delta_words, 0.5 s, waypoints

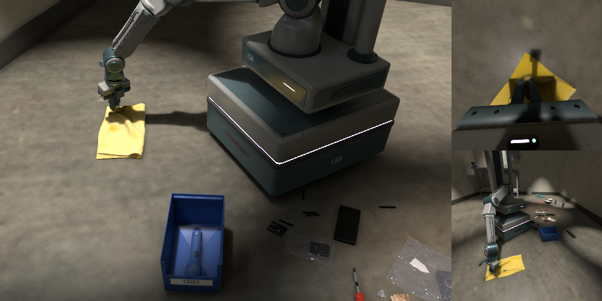R -397 954 1419, -15 98 17, 74 0 67, 10. Camera 1000, 2 63 77, 100 -3 0

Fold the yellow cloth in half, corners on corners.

R right 6 up 18 near 7 tipaway 0 open 60
